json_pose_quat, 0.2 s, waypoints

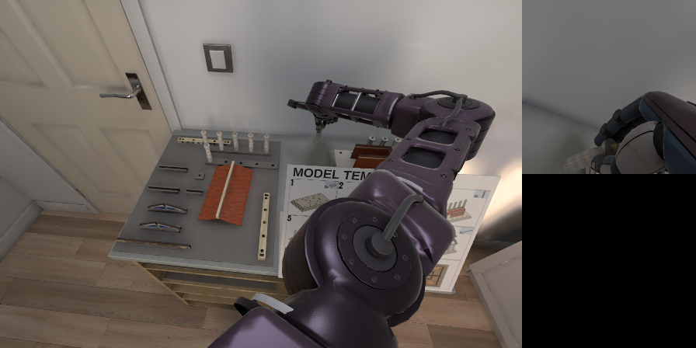R 260 -662 143, 0 -8 -100, 6 -99 8, 9, tips 12 28 105, 20 48 105, 6 51 105, -8 34 53, -18 34 48. Base. Head -56 50. Camera 92 -68 615, 36 -53 -77, -83 -56 0
{"arm": {"position": [0.260, -0.662, 0.143], "rotation": [0.041, 0.999, 0.030, -0.003], "gripper": 0.009, "thumb": [0.012, 0.028, 0.105], "index": [0.020, 0.048, 0.105], "middle": [0.006, 0.051, 0.105], "ring": [-0.008, 0.034, 0.053], "little": [-0.018, 0.034, 0.048]}, "base": [0.000, 0.000, 0.000], "head": [-0.981, 0.877]}

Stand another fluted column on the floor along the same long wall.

{"arm": {"position": [0.218, -0.696, 0.140], "rotation": [0.045, 0.998, -0.048, -0.014], "gripper": 0.000, "thumb": [0.013, 0.031, 0.104], "index": [0.020, 0.047, 0.105], "middle": [0.006, 0.050, 0.105]}, "head": [-0.978, 0.876]}
